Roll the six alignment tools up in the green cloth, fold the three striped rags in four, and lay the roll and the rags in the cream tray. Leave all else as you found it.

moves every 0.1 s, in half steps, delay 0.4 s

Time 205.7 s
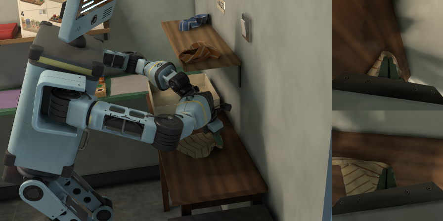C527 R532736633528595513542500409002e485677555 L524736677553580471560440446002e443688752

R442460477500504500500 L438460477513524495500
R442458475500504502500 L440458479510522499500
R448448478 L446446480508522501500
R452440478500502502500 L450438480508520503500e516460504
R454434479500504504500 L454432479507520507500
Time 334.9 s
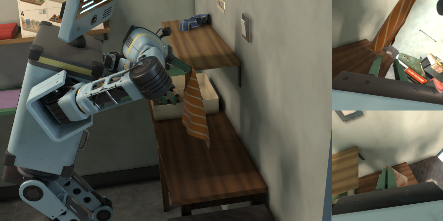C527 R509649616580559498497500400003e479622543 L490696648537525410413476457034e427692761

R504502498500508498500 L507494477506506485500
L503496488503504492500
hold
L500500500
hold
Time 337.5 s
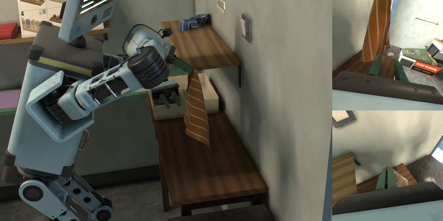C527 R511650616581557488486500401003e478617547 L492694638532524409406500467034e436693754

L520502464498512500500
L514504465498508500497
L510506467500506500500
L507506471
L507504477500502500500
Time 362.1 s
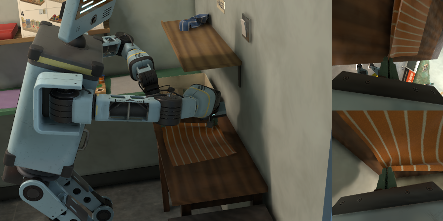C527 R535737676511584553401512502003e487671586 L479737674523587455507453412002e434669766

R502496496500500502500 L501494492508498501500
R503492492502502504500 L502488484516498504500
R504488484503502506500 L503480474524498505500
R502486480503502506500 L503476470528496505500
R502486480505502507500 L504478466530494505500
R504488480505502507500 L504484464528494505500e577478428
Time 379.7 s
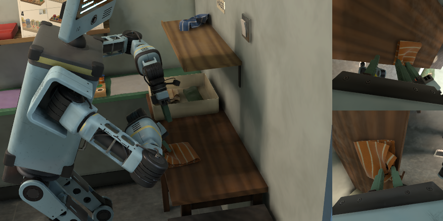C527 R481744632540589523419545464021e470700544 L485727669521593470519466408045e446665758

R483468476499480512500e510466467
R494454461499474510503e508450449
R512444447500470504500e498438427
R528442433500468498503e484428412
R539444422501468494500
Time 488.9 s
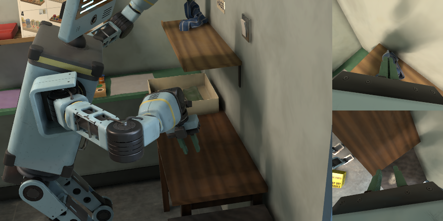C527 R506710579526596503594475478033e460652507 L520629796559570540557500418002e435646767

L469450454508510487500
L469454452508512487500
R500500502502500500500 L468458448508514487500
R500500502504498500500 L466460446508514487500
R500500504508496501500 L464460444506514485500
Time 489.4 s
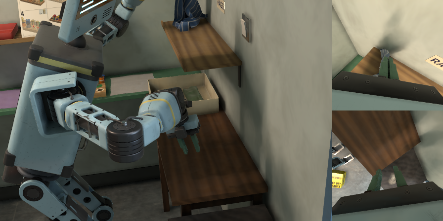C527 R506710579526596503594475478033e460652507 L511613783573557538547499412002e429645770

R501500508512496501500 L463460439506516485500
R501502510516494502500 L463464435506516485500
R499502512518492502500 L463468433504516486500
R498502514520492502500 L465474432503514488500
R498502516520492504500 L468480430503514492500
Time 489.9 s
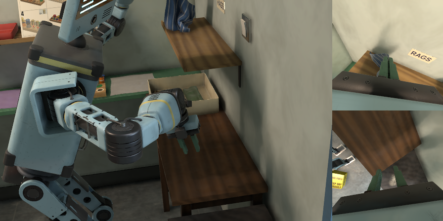C527 R506710580525596509595477479033e459653506 L501601768584544531534500406002e425645772

R500502516520492504500 L474490431500512496500e494482501
R500502516520494502500e487500490 L477496435500510498500e481476504
R499502510 L484500460e485484504
R500498504504498500500 L496500485
R502502502502500500500
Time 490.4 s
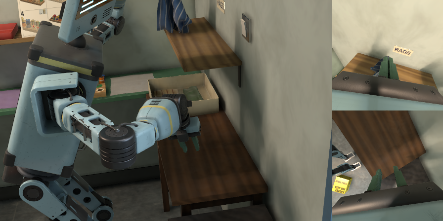C527 R506710584521594528597483482033e455655503 L492595749591535521522500403002e424642772

hold
R500498500500500500500
L498498500
hold
hold
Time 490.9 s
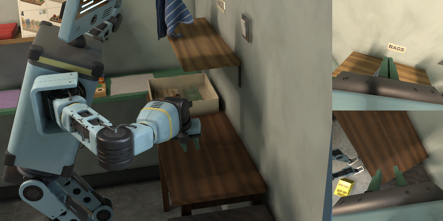C527 R506711585521592534597485482033e454654502 L491595744592535519520500402002e423640773

hold
R499502510510496501500 L492504467500504500500
R500504522520492502500 L482510431500506498500e498482496
R501504528526490503500 L479516417500506500500e492470497
R499504530528490505497 L481518419498506500500e501470492
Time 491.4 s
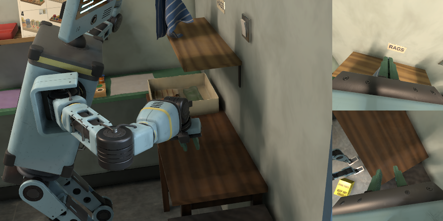C527 R506710585521592534597485482033e454654502 L491595744592535519520500402002e423640773

R500500534528490503500 L487522422498506500500e505474492
R500504534526490503500 L494528429500506502500e509476489
R502500532526490503497 L499528436502506502500e507474489
R503500530526490503500 L503532438504506504500e512476487
R500502532524490503500 L502540444507504509500e514474485
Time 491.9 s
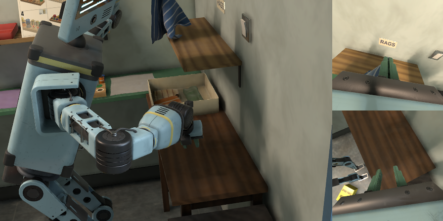C527 R506711593514582555599491488033e453657502 L486599724593534514515499401002e423634771

R498504534524490505500 L504552448511502513500e520474480
R500498534526492503500 L504558450512502515500e518472480
R500502532526492503500 L505566452514500520500e517466478
R500500532524492503500 L503566456516500522500e519464474
R500500532522492504500 L501566460516500522500e523468470
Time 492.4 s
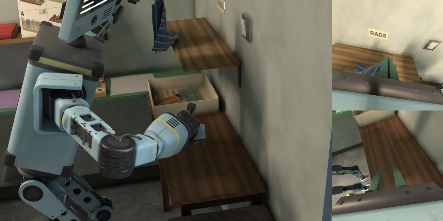C527 R506711601507569572600495495030e454661503 L486608709592538513512504401002e426628768

R500500534520492504500 L502564464514500520500e523472470
R498500532520492502500 L504560468512500517500e519474472
R499500530518492502500 L501556470512500517500e523478470
R499500528516494502500 L501554470512500515500e532486467
R501498530516494502500 L503552472510502515500e528488469
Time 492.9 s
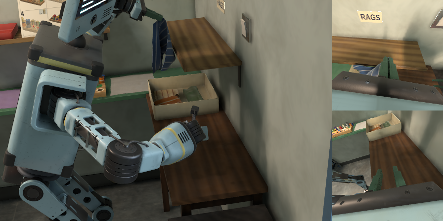C527 R507711611498550587600499503030e458669507 L487627696583553520510521403002e433618760

R501502530516496502500 L503552476510502515500e520482468
R499500530514496502500 L502550478510500515500e522484468
R499500528514496502500 L502550478510500515500
R499500528512494501500 L504550480510500515500
R499500526512496501500 L504546484510502515500e523496472
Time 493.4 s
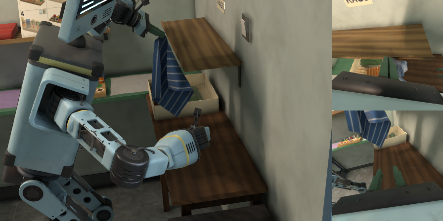C527 R507711619492536593600500508030e461677512 L487642689574562526505533406002e439613752

R500500522508498501500 L503538490509502511500e511488477
R498502516506498501500 L501526494505500507500e504488484
L500514496504500504500e503494490
hold
hold
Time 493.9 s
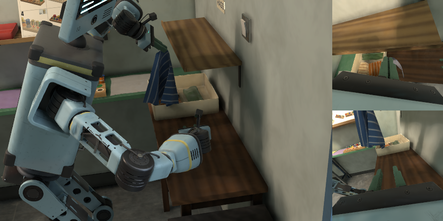C527 R507711626488525596599500512030e463683517 L488655684566568532500542409002e446612744

R500500500
hold
hold
hold
hold
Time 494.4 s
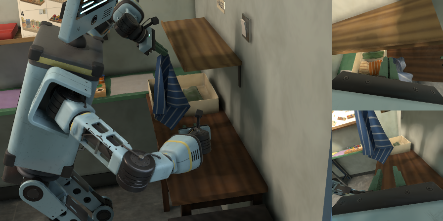C527 R506711627488524596599499513030e463684518 L488657684564569533499544410002e446611743

hold
hold
hold
hold
hold
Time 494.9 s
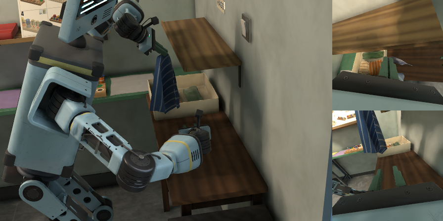C527 R506711627488524596599500513030e463684518 L488656684565569533499544410002e446611743

hold
hold
hold
hold
hold
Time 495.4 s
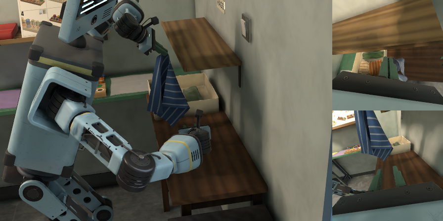C527 R506711627488524596599500513030e463684518 L488656684565569533499544410002e446611743

hold
hold
hold
hold
hold
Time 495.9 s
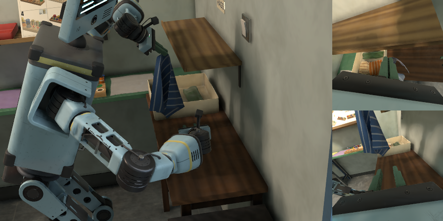C527 R506711627488524596599500513030e463684518 L488656684565569533499544410002e446611743

hold
hold
hold
hold
hold
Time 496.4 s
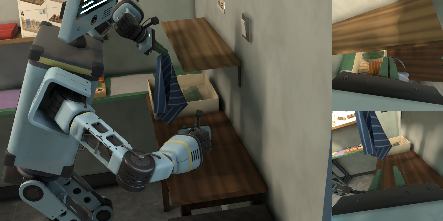C527 R506711627488524596599500513030e463684518 L488656684565569533499544410002e446611743

hold
hold
hold
hold
hold
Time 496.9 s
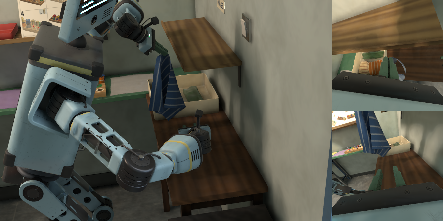C527 R506711627488524596599500513030e463684518 L488656684565569533499544410002e446611743

hold
hold
hold
hold
hold
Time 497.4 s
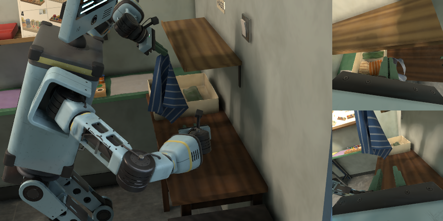C527 R506711627488524596599500513030e463684518 L488656684565569533499544410002e446611743

hold
hold
hold
hold
hold
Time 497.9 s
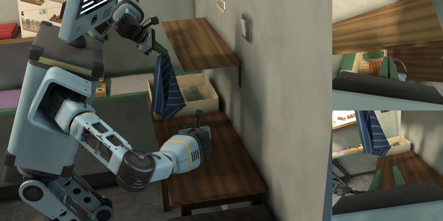C527 R506711627488524596599500513030e463684518 L488656684565569533499544410002e446611743

hold
hold
hold
hold
hold
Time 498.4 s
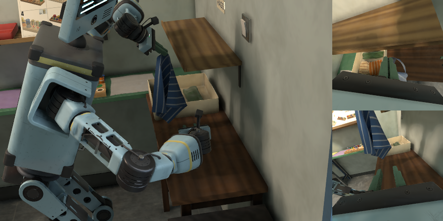C527 R506711627488524596599500513030e463684518 L488656684565569533499544410002e446611743

hold
hold
hold
hold
hold
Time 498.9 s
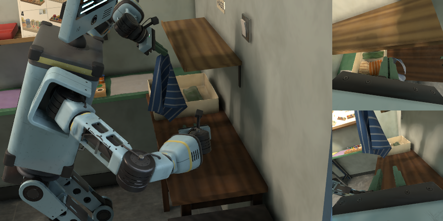C527 R506711627488524596599500513030e463684518 L488656684565569533499544410002e446611743

hold
hold
hold
hold
hold
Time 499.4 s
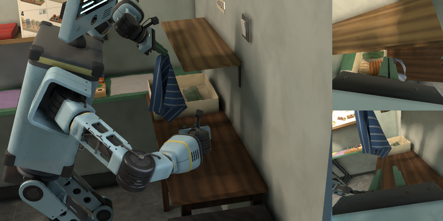C527 R506711627488524596599500513030e463684518 L488656684565569533499544410002e446611743

hold
hold
hold
hold
hold
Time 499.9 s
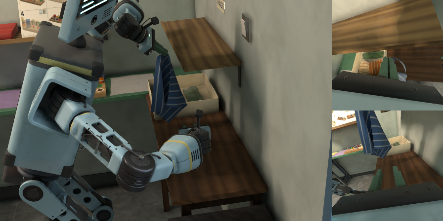C527 R506711627488524596599500513030e463684518 L488656684565569533499544410002e446611743

hold
hold
hold
hold
hold
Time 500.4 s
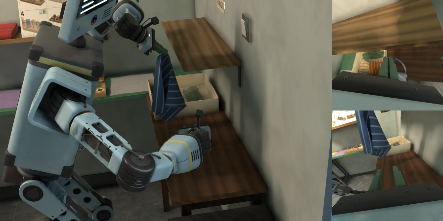C527 R506711627488524596599500513030e463684518 L488656684565569533499544410002e446611743

hold
hold
hold
hold
hold
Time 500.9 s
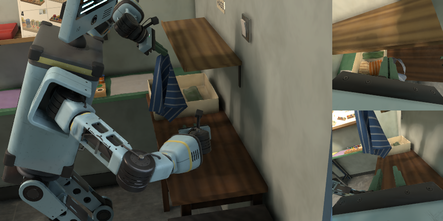C527 R506711627488524596599500513030e463684518 L488656684565569533499544410002e446611743

hold
hold
hold
hold
hold
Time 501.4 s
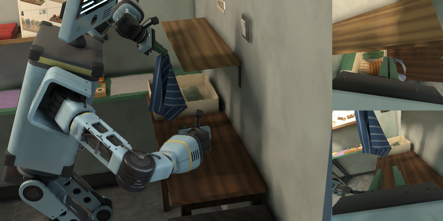C527 R506711627488524596599500513030e463684518 L488656684565569533499544410002e446611743

hold
hold
hold
hold
hold
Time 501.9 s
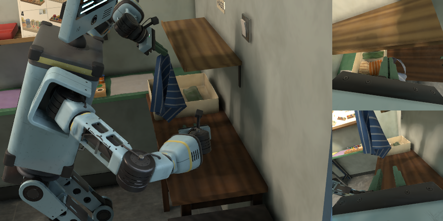C527 R506711627488524596599500513030e463684518 L488656684565569533499544410002e446611743

hold
hold
R500500504 L500500502498496500500
R497498508500502500500 L500500504496492500500
R495496511500504500500 L499500506496486500500
R494496513500506500500 L497500506494482499500
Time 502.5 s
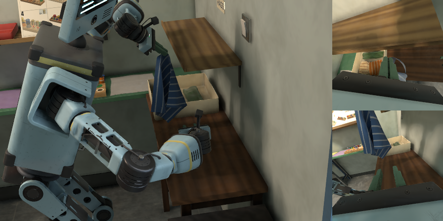C527 R506711627488524596599500513030e463684518 L488656684565569533499544410002e446611743

R494498513500506500500 L497500506494480499500
R492498513500506500500 L499500506494480499500
R492498513500506500500 L499500508492480499500e495484491
R492496515500506500500 L499500508492480499500e487474490
R492496515500506500500 L497498506494480497500e491478491
